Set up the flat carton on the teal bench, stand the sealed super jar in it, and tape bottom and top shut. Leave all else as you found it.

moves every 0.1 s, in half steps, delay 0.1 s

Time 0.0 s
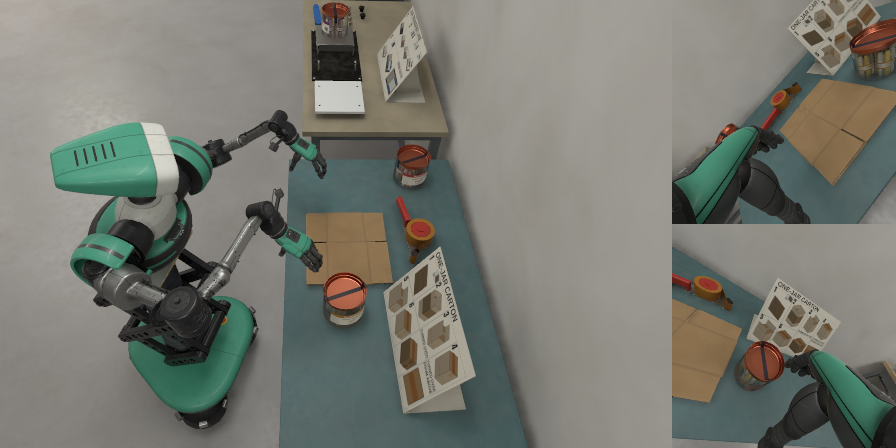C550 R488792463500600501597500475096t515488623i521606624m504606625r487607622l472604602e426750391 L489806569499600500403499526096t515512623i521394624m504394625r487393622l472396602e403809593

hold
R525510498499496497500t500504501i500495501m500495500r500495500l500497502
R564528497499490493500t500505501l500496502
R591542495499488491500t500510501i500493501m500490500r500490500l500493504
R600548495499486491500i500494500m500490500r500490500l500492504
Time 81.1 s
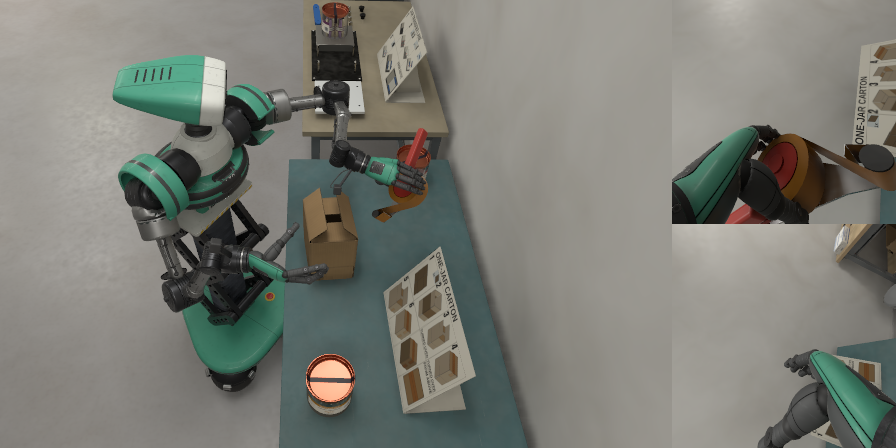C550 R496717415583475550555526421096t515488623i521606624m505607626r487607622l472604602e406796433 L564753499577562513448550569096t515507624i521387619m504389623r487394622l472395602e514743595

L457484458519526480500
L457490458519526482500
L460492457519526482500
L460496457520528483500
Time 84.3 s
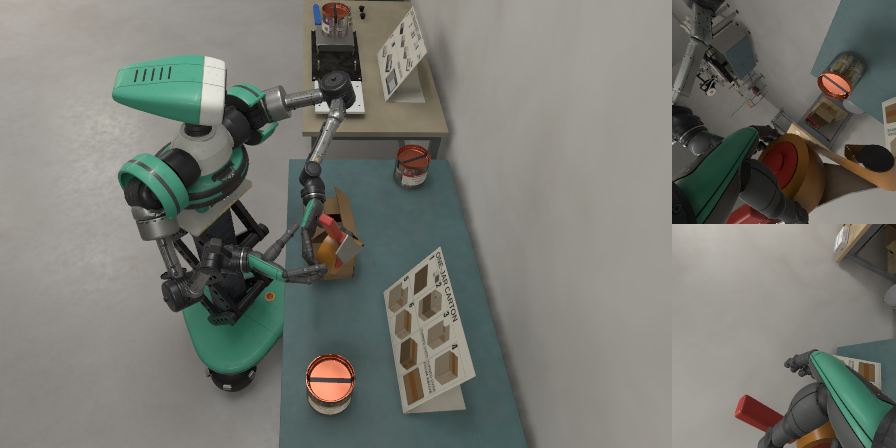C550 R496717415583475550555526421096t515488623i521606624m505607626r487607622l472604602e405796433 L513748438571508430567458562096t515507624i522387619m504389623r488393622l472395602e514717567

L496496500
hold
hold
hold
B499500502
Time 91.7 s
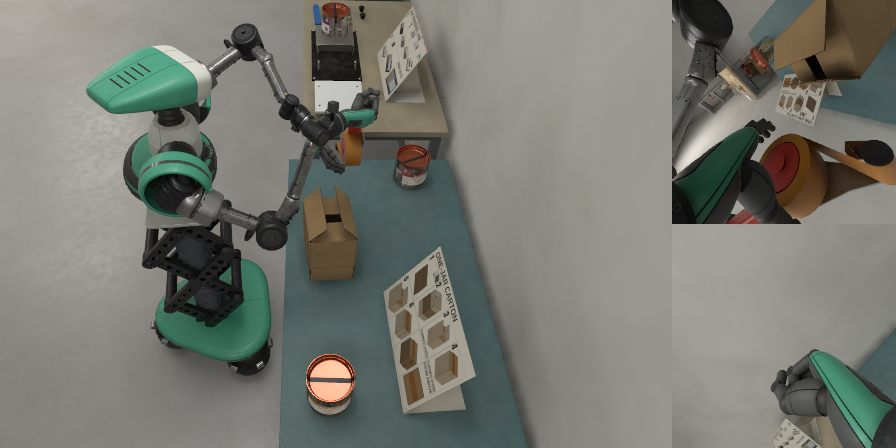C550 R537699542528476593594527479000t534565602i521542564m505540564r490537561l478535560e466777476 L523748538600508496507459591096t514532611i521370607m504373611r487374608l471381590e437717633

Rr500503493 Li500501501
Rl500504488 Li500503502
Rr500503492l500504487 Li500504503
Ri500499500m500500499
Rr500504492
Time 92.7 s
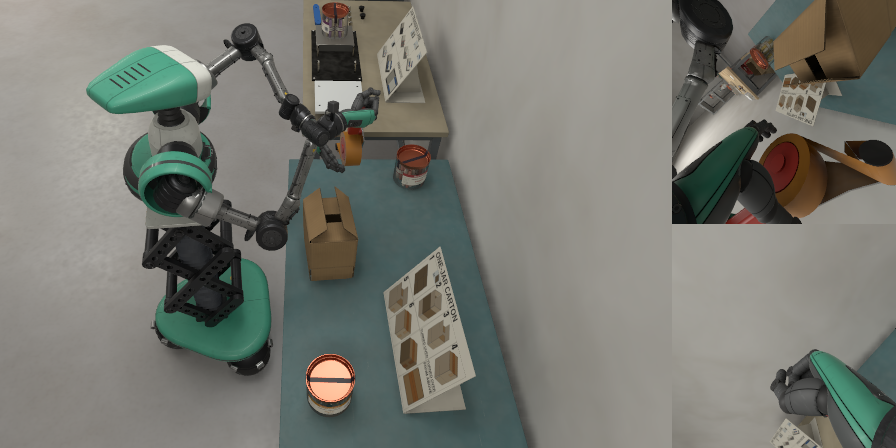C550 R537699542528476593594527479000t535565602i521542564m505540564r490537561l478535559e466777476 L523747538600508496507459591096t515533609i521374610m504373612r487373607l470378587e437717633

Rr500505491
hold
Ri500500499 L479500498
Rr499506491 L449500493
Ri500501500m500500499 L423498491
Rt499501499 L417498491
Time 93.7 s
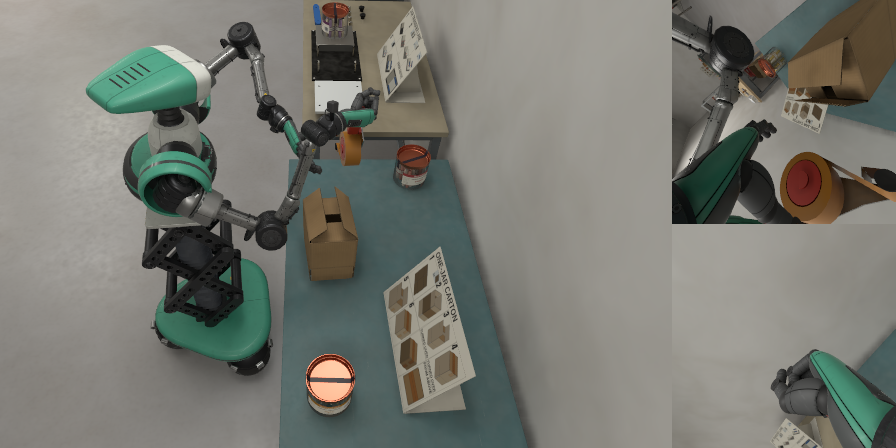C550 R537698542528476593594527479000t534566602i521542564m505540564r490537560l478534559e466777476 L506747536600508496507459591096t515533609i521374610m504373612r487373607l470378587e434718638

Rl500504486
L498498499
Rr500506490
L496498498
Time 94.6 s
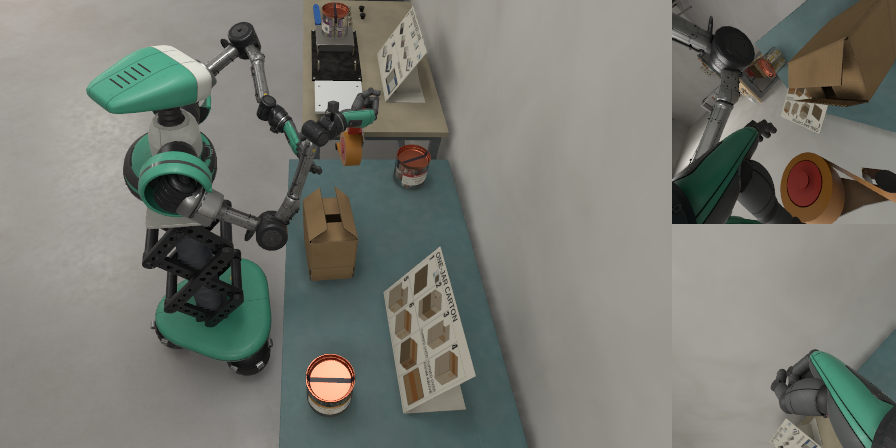C550 R537699542528476593594527479000t534565602i521542564m505540564r490537560l478534559e466777476 L506748536600508496507459591096t515533609i521374610m504373612r487373607l470378587e434718637

R493516414506500502500
R492520392506500501500m501500500 L499500497
R491518394506500501500 L500502496499498502500t500498503i500502502m500503502r500502502l501502502
R490518396506500501500t499501500r499506490 L501508494489488506500t500498502i500500501m500502501
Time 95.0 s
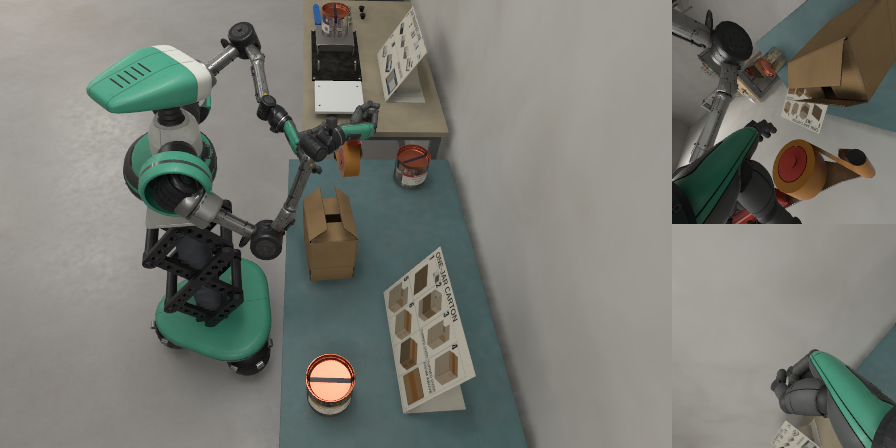C550 R536702525528472592594528480000t534565602i521542564m506540564r490537560l478534559e460784466 L506748536600508496507459591096t515533609i521374610m504373612r487373607l470378587e434718637

R491518398506498501500 L501512494477476512500t500493504i500503502m500503501r500505504l501503504
R492518401506498501500m499500500 L499516491471468516500t500496502i500504503m500504503r500503503e533524473
R491518398506500501500 L502518490471464518500i500503502m500501501r500505504l501504504e536522467
R492518397506500501500 L501520487468464519500t500492505i500506503m500503501e535522463
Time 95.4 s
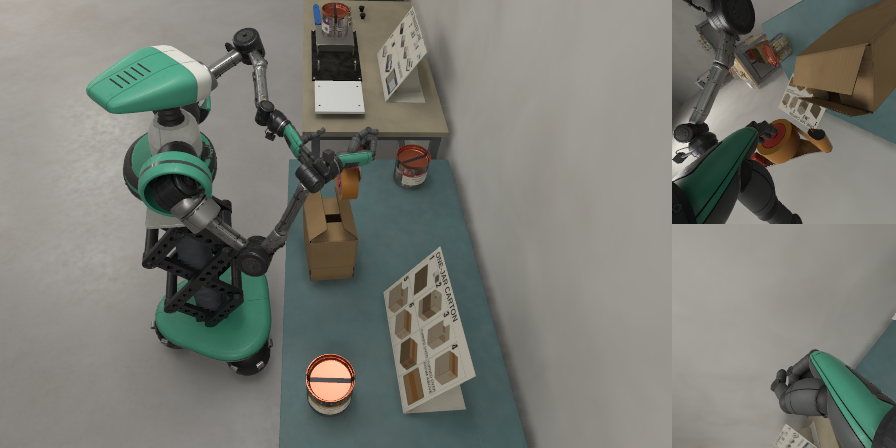C550 R534706503528467590594529482000t534565602i521542564m506540564r490537560l478534559e453789456 L506751535597519512493474596096t515527613i521378613m504377614r487377612l472382592e441723632

R492518397506500501500 L500520489468466519500t500500501i500503503m500503503r500504503l500503503
R491520398506498501500t499502499l500505486 L501520492469466517500t500500501i500503503m500504504r500504503
R492518401507498499500 L503518493469464517500t500500501i500502502r500505503l500504503
R492518401507500499500 L503518493469464517500t500498501i500506503m500505503r500504503
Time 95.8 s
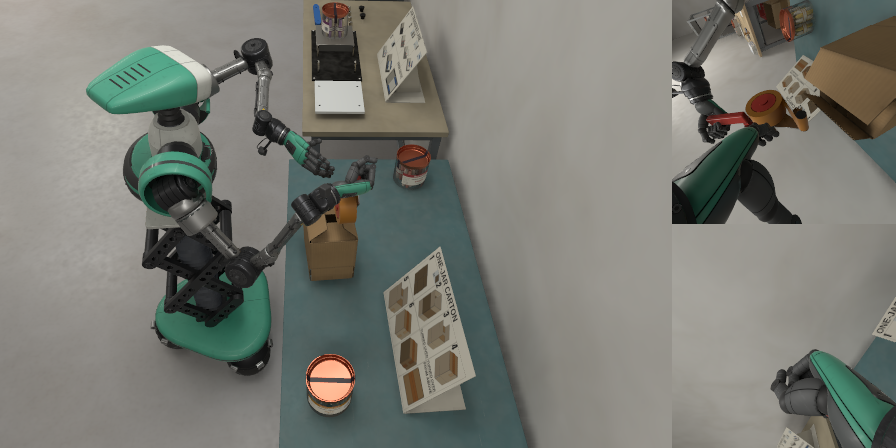C550 R532711480527463589594530484000t534565602i521542564m505540564r490537560l478534559e446792450 L506756533588537530469495595096t515525616i521382617m504381618r487383615l472386595e447728624

R493518399506500501500 L504520491471466518500t500496502i500506504m500505504r500505503l500505504
R493520399506500501500t499501498 L506520492471466518500t500496502m500505504
R491522403508500501500 L505520493469466517500t500494503i500504502m500505503r500505503l500505504e518518464
R493532414508500501500 L504518495468466519500t500497502i500505503m500506503r500504502
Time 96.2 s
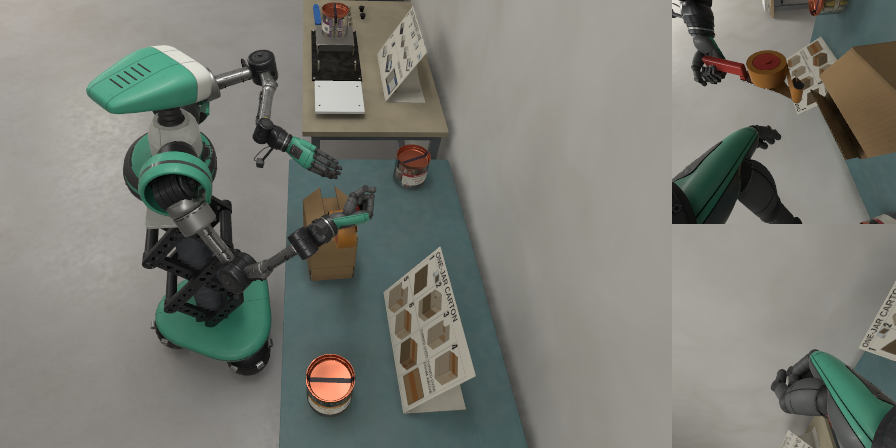C550 R531716458527458587594530485000t534565602i521542564m505540564r490537560l478534559e443792446 L507762532572556541445510583096t515521618i521388621m504386622r488388619l472391599e452733617

R494542428506500501500 L504518495468466519500t500495503i500505503m500506503r500505502l500504503
R496560448508500501500r499506491 L504518495469464517500t500495503i501504503m500506503
R499578467510500502500t500501500 L504520495469464517500t500494503i500506502m500506501r500504501l500504502
R502592481510500502500 L504520495469466517500t500493503i500505502r500504501
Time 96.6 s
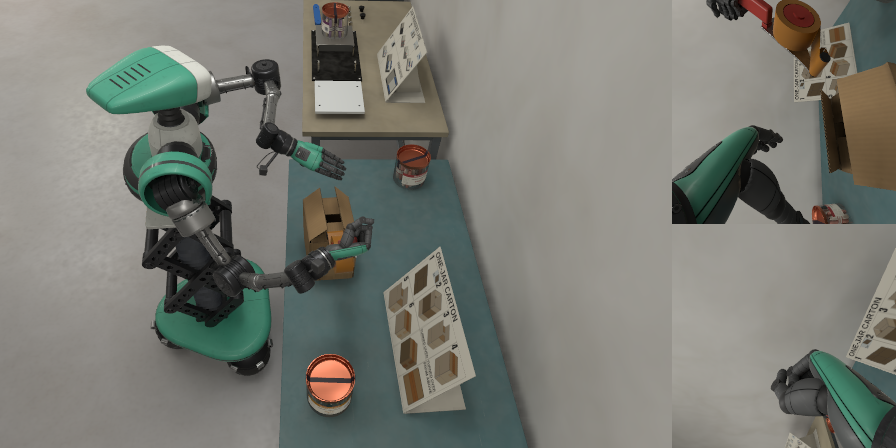C550 R530727444527453584594531487000t534565601i521542564m505540564r490537560l478534559e439796448 L507767531552575541424519562096t515515622i521393624m504394625r488393621l472396602e454739611

R503600488510500502500l499505486 L506520496469466517500t500493502m500501500r500506500l500503502
R501602492510500502500r500506491 L505520498471466518500t500484504i500505502m500504501r500504500
R501594494507500503500 L505520498470466520500t500498501i500502500m500505500r500503500l500499499
R500558496 L505520498468466519500t500497500i500503500r500503500l500501501e503522484
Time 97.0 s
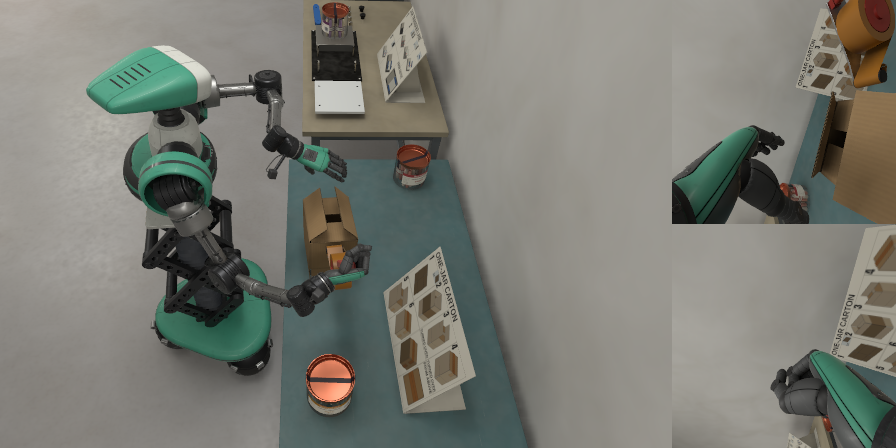C550 R530749441528448581594532489000t535565602i521542564m505540564r490537560l478534559e433803455 L508772530531589533408518536089t515503625i521401626m504398626r488399621l472399604e455745606

R500520500502498501500m501500500 L505520498469464517500t500501499i500501499m500504500r500505500l500504502
L504520500469466517500i500503499m500504500l500504502
L504522500469466517500t500497500i500503500m500505500r500505500
L504526500469466517500t500499499i500504500m500504500r500504500l500503501
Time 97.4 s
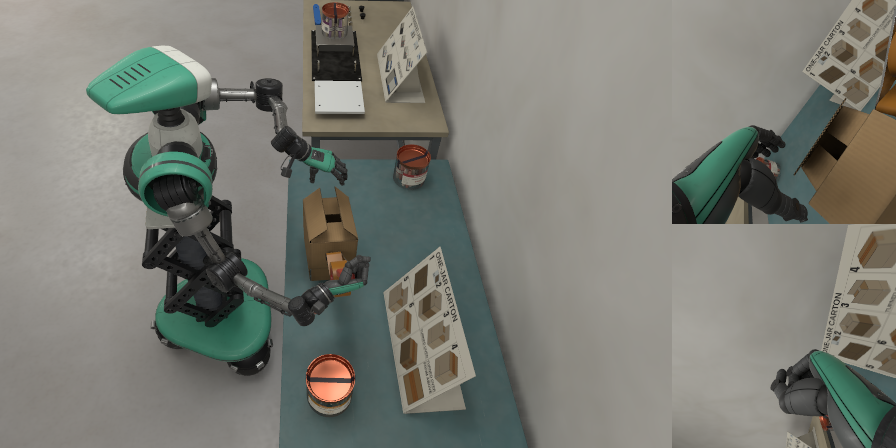C550 R530754441527447580594532490000t535565602i521542564m506540564r490537560l478534558e433803455 L508777529511598516401510507084t515503625i521404625m504404626r488404621l472403606e455751603

L503532499471468518500t500498499i500505500m500505500r500505500l500504502
Rm499500499 L502552501482480512500t500498500l500503501
L500568500494492504500t500495500i500504500m500505500r500504500l500504502
Rl500505486 L497566501t500495500i500504500e491526507
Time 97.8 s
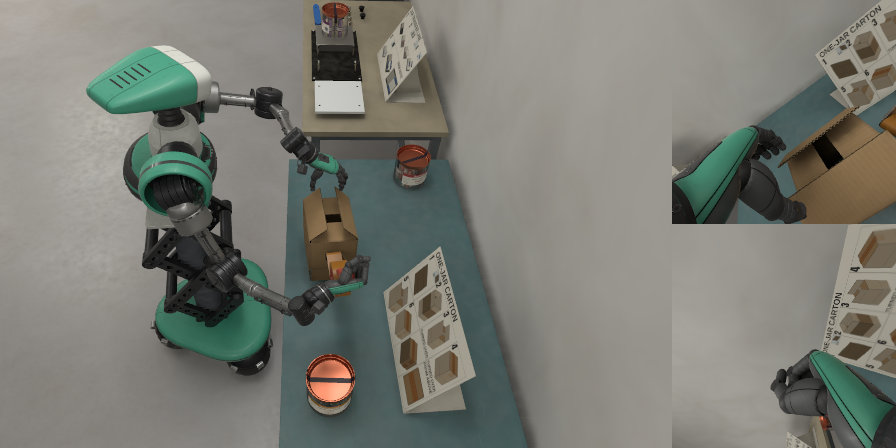C550 R530754441527447580594532490000t535565602i521542564m506540564r490537560l478534558e433803455 L509787528499600500401499488076t515500625i521410625m504409625r488409621l473407608e454759603

L497554501i500505500m500505500r500505500l500505501e492518508
L497550501t500496500i500499500m500499500
L499550502500500500500t500493500i500502500m500502500r500505500l500504500
Rt500502500m500501500l500505487 L499534502t500491500i500504500m500502500r500501500l500501500
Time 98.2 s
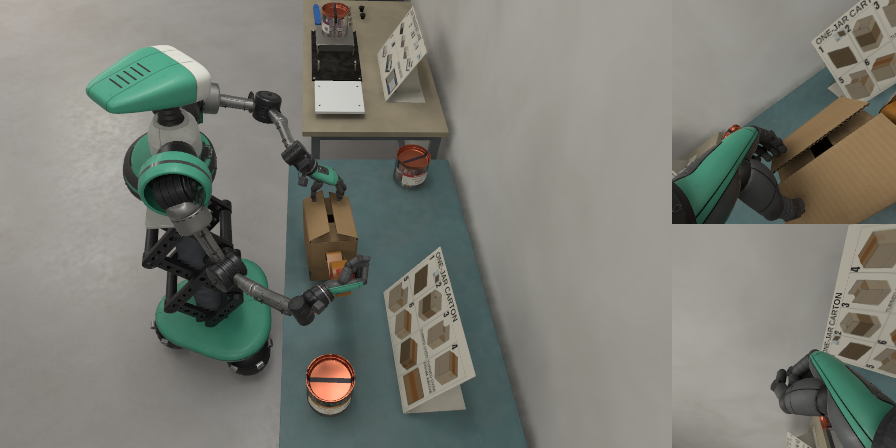C550 R530754441527447580594532490000t535565602i521542564m505540564r490537560l478534558e433803455 L508799528500600500401500487066t515493624i521412625m504413625r488415621l473413609e453763604

L499520502t501492500i500507500m500503500
Lt501490500i500507500m500505500l500499500
Lt501489500i500507500
Lt501488499m500505500
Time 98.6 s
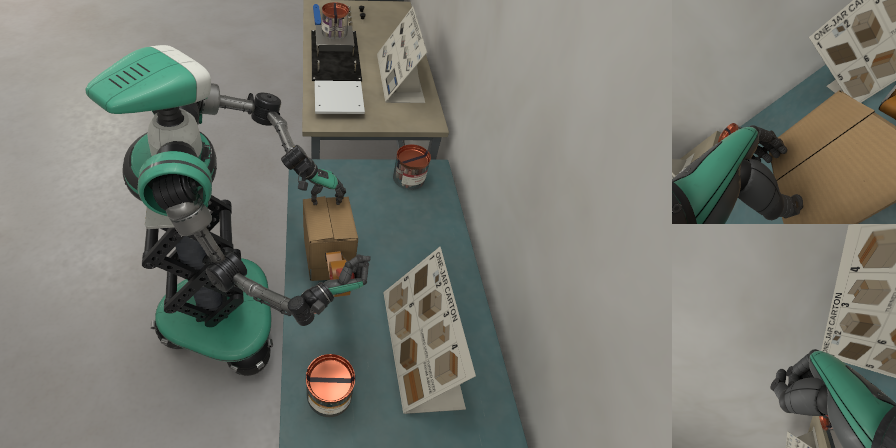C550 R530754441527447580594532490000t535566603i521542564m505541564r490537560l478534559e433803455 L508800528500600500401500487060t515490624i521416625m504415625r488415621l473413609e452763604

Rt499501498 Lt501487499i500506500
Lt501493499i500504499m500501500
R501496509 Lt500499500i500502500
R502496527501498503500 Lt500503500i501500500m500499500
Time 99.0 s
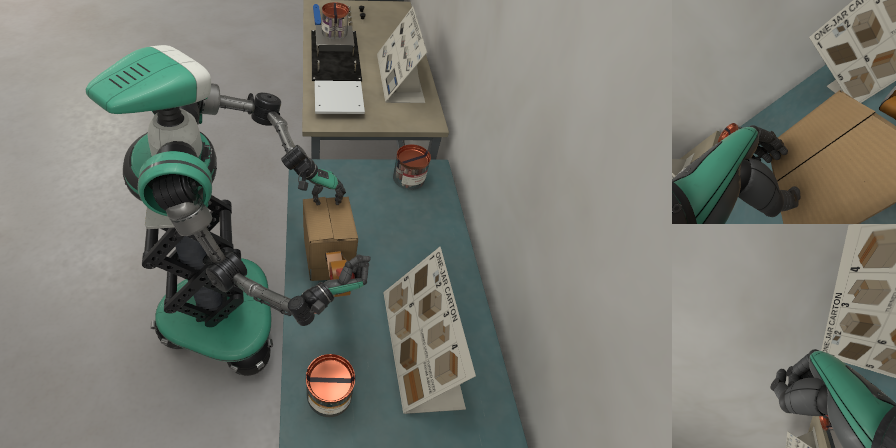C550 R530754441527447580594532490000t535566601i521542564m505541564r490537560l478534559e433803456 L508800528500600500401500487049t515482624i521419625m504418625r488415621l473413609e452764604

R501496539 Lt500505501
R498496540502498501500m501500500 Li500498501m500498501
R496496540 Lt500506501
R496496540 Li500497500
